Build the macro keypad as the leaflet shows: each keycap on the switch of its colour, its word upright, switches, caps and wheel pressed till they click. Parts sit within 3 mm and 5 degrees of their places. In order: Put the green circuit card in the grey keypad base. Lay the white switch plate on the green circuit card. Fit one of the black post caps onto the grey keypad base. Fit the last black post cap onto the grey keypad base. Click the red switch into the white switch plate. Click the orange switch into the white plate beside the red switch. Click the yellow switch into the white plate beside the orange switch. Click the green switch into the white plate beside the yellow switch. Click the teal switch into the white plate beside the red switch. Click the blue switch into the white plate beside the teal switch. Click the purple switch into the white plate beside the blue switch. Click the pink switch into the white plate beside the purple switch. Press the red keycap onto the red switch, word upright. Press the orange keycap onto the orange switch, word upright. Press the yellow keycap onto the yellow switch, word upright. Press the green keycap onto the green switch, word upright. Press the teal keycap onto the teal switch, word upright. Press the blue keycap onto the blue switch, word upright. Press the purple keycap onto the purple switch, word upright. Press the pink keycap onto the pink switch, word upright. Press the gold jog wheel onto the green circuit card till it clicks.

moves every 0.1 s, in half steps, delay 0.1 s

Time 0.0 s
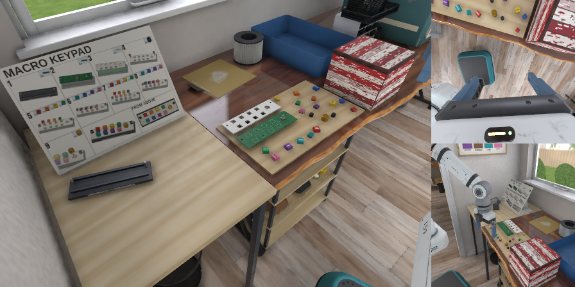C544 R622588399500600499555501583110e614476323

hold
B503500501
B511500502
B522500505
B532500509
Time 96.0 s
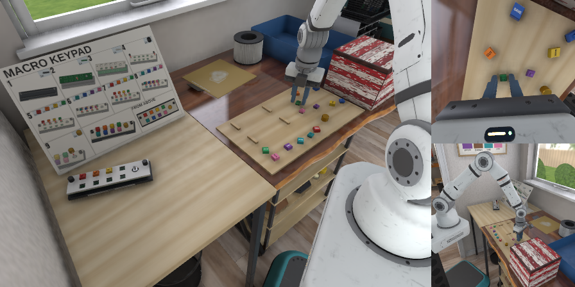C544 R564641441500600500588500452026e568505388

R500500500500500500474
hold
hold
hold
hold
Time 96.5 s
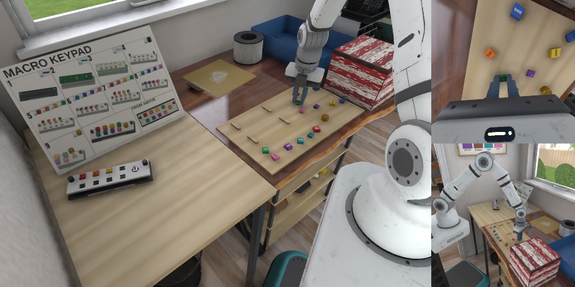C544 R564641441500600500588500452015e568505388

hold
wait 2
R501482498
R496464495
R477450488500494500500
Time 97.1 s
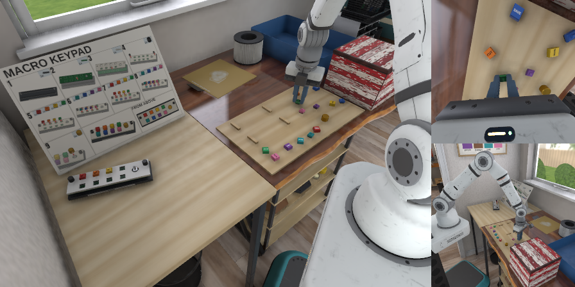C544 R564638441500600500588500452015e568503386

R453448477500490500500
R427462463500486500500
R409482453500484500500
R401496448500484500500
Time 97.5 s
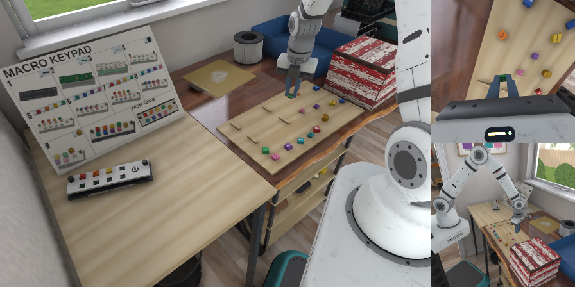C544 R550630434500600500592500460015e561496378

R399500447499484502500
R400498446499484502500
R397500446499484502500
R397500446500484500500
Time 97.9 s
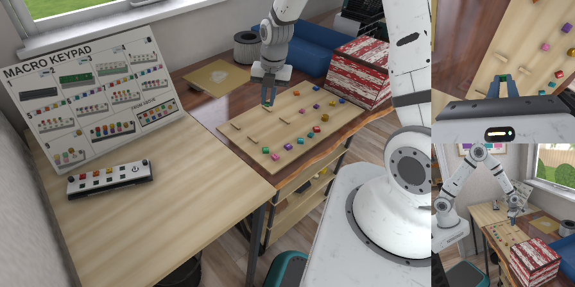C544 R529630423500600500596500471015e549494372

R399500447500484500500
R399500447499482502500
R399500447499482502500
R397500446499484502500
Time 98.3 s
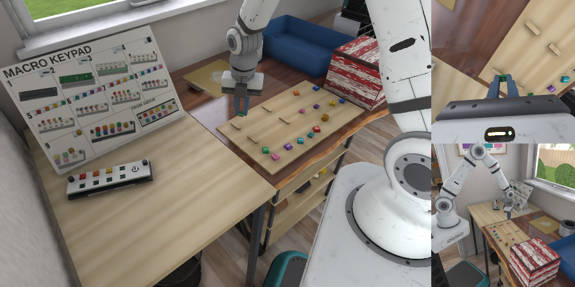C544 R508630411500600501599500484015e537494366

R398500445499484502500
R400500446497484501500
R399498447499484502500
R399498447500484500500
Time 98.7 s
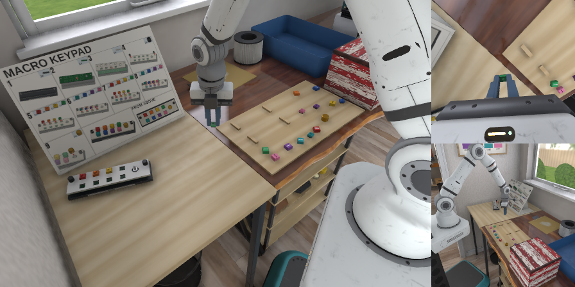C544 R487630400500600500600500495015e526496360

R399498447500484500500
R399500447499484502500
R399500447499484502500
R399500447499482502500
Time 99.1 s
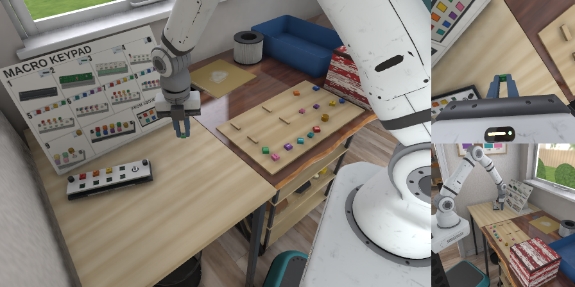C544 R466630389501600500600499507015e515500353

R399498447499482502500
R401500448500484500500
R402500449500484500500
R411502454499486502500
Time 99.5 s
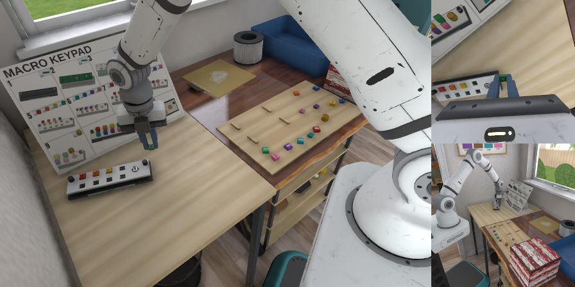C544 R445630378501600500598499519015e505506347

R424504459499488502500
R440510468499490502500
R454514475
R473516487500496500500
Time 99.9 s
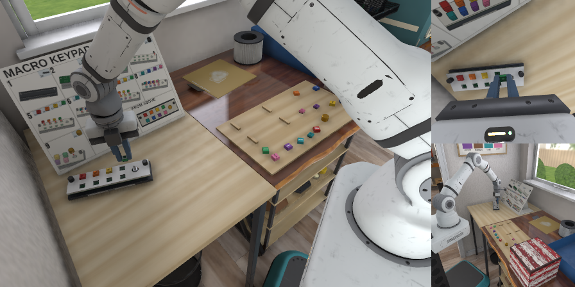C544 R431632371500600500597500526015e497513343

R488514493
R496510498
hold
R502500501
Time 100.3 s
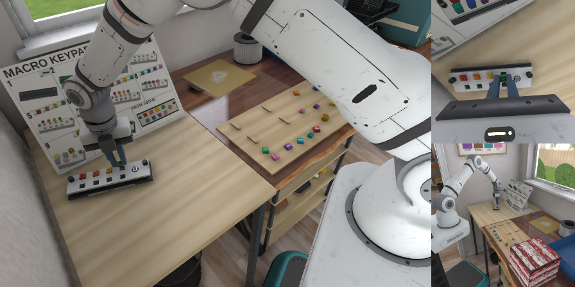C544 R430634370500600500596500527015e496515343

hold
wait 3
R500506500
R500514500
R500516500
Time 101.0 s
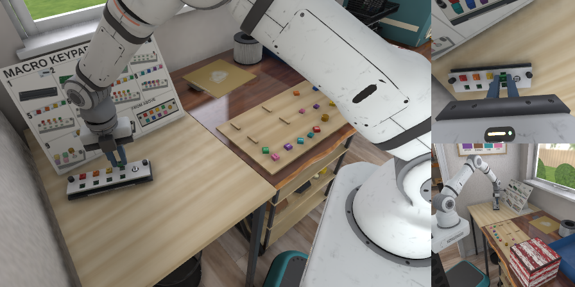C544 R430635370500600500596500527015e495515343

R500512500
R502508501
R500508500
R500512500
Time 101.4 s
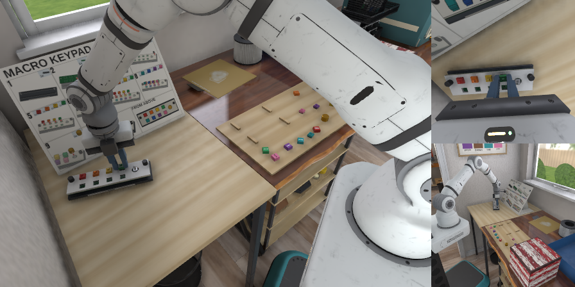C544 R430638370500600500596500527015e495517344

R500516500
R500520500
R500526500
R500526500
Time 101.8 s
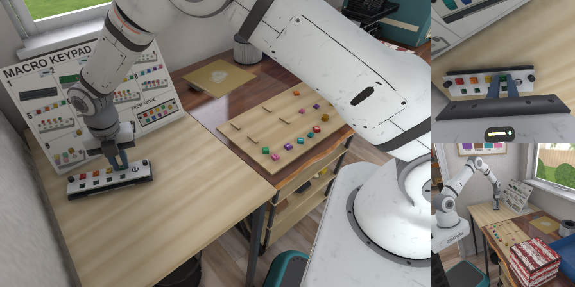C544 R430639370500600500596500527015e494518344

hold
R500526500500500500500
hold
hold
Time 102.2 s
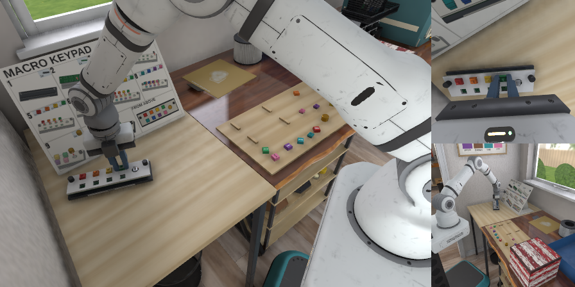C544 R430639370500600500596500527015e494517344

R500510500
R500496500
R500494500
hold
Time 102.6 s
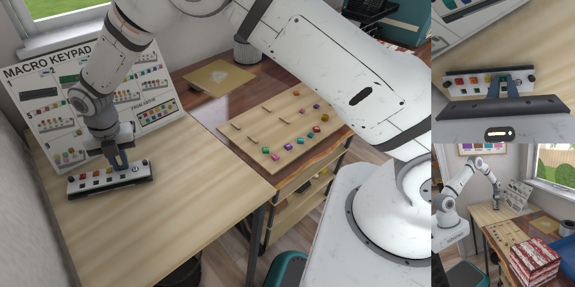C544 R430639370500600500596500527015e495517344

R500494500
hold
R500494500500500500510
R500494500500500500505
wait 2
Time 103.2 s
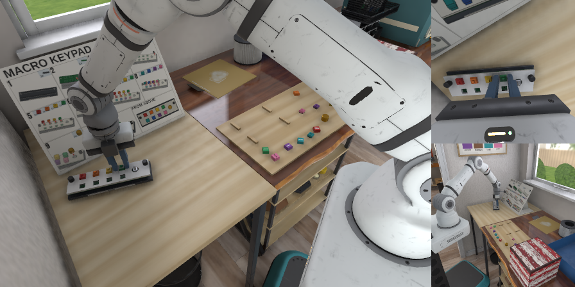C544 R430638370500600500596500527024e495517344

hold
hold
hold
R503484499
R508468502500500500504
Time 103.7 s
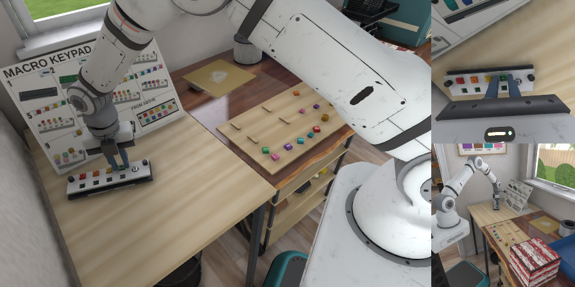C544 R430637370500600500596500527020e495516344

R533460506500496500500
R561468513500492500500
R588480518500490500500
R602490521500488500500
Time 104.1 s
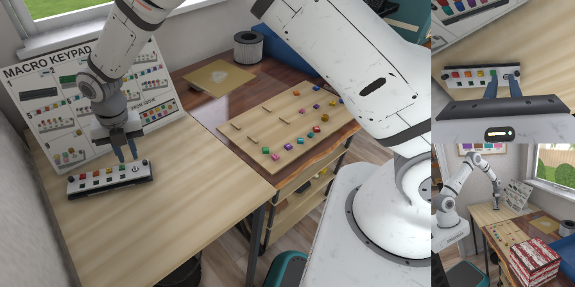C544 R441630373500600500595500531024e503506344

R607498524500486500500
R609500525500486500500
R610500523501486498500
R610500523501486498500
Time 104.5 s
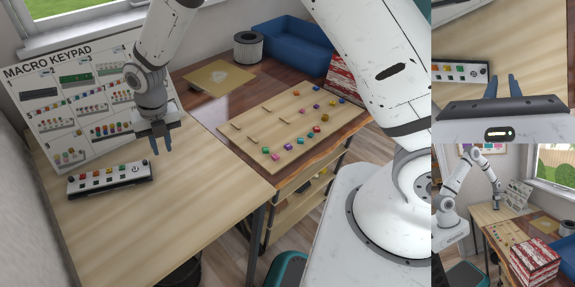C544 R464630378499600500591501541024e514497348

R610500523501486498500
R610502523501486498500
R610500523501486498500
R609500525500488500500
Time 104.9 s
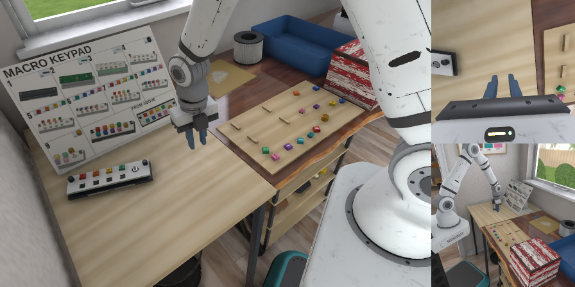C544 R487630383500600500586500550024e525491351

R609500525500488500500
R610500523501486498500
R610500523501486498500
R610500523499486497500
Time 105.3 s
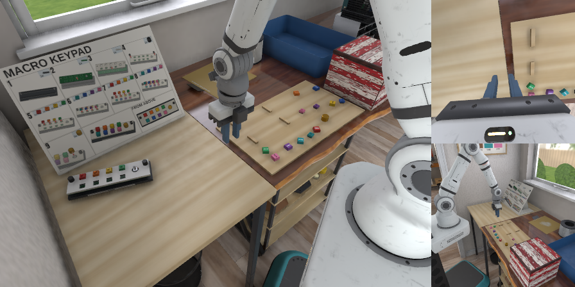C544 R510630388499600500581501558024e537487355

R609500525501486498500
R609500525501486498500
R612500524501486498500
R611500526501488498500
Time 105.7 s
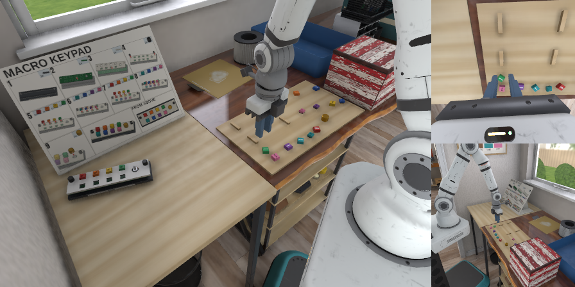C544 R533630393499600500575501567024e550485359

R609502525501488498500
R606502523501486498500
R596506520499488497500
R581512519499490497500
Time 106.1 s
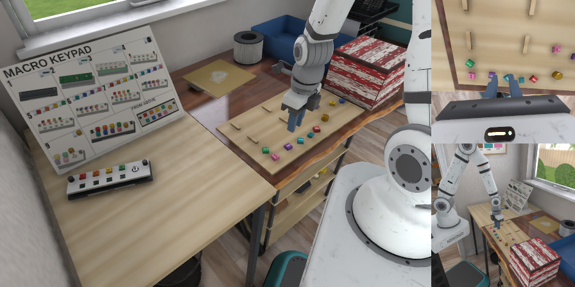C544 R555630397499600500568501573024e562485363

R559520516501492498500
R542526511501494498500
R522524505
R508520502
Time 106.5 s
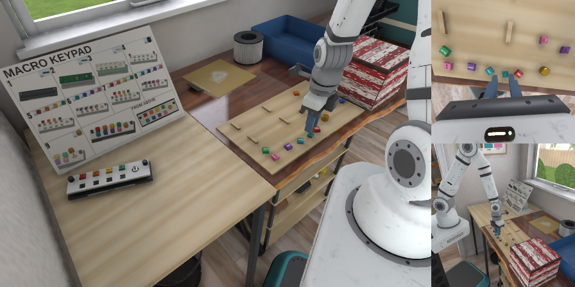C544 R564635400499600500565501576024e567488369

hold
R500504500
hold
hold
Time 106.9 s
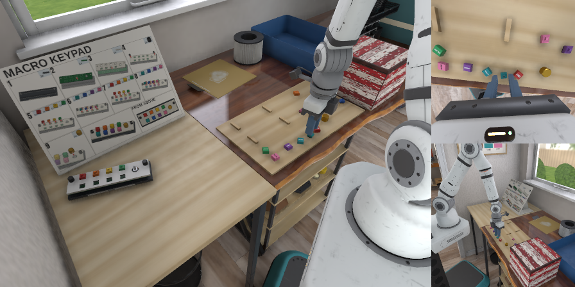C544 R564637400500600500565500576024e567489370

hold
R502506501500500500496
R504514502
R504518502
R502516501
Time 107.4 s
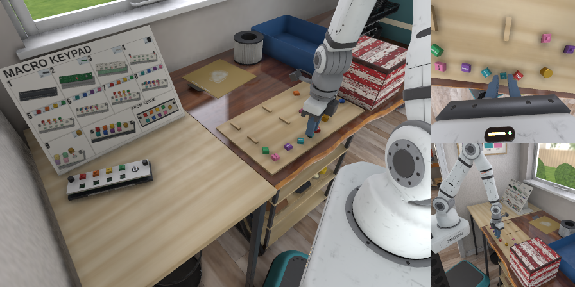C544 R565639400500600500565500576020e567491373

R500512500
R500508500
R500504500
hold
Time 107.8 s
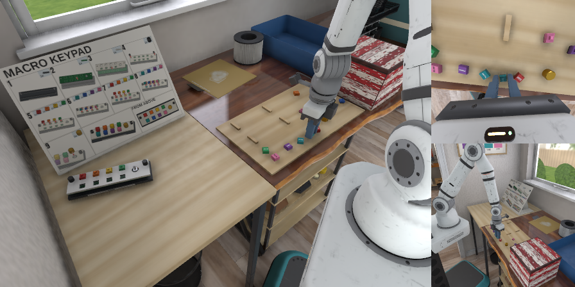C544 R565641400500600500565500576020e567492374

R500500500500500500480
hold
hold
hold
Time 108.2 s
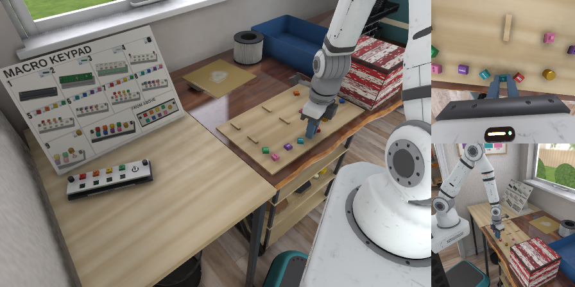C544 R565641400500600500565500576015e567492374

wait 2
R500484500
R496466500
R475450491500504500500
R450448484500508500500
